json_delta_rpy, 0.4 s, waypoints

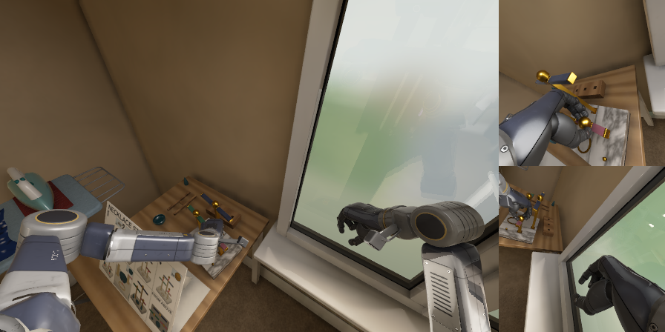R 423 -241 1064, 0 0 -100, 91 42 0, 11, tips 15 29 124, 15 65 125, 6 43 74, -10 40 66, -22 39 60. L 491 151 875, 10 5 -99, -99 -12 -10, 17, tips 16 -30 124, 23 -62 125, 5 -62 125, -10 -41 57, -22 -41 52. Base. Head 4 39. Camera 119 6 1544, 77 6 -63, 7 -100 0

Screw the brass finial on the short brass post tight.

{"right": {"position": {"x": -0.2, "y": 0.3, "z": 0.0}, "thumb": {"thumb_x": 0.2, "thumb_y": 0.1, "thumb_z": 0.0}, "index": {"index_x": 0.3, "index_y": -0.7, "index_z": -0.1}, "middle": {"middle_x": -0.2, "middle_y": 0.3, "middle_z": -0.5}, "little": {"little_x": 0.7, "little_y": 0.0, "little_z": -0.6}}, "left": {"position": {"x": 0.1, "y": 0.6, "z": 0.9}, "rotation": {"roll": -0.6, "pitch": -0.1, "yaw": -34.9}, "grip": 0.04, "thumb": {"thumb_x": 0.0, "thumb_y": -4.1, "thumb_z": -1.0}, "index": {"index_x": 0.0, "index_y": 2.0, "index_z": -1.0}, "middle": {"middle_x": 0.0, "middle_y": 2.0, "middle_z": -1.0}, "ring": {"ring_x": -0.8, "ring_y": -0.7, "ring_z": -0.4}, "little": {"little_x": 0.3, "little_y": -0.1, "little_z": -0.4}}}
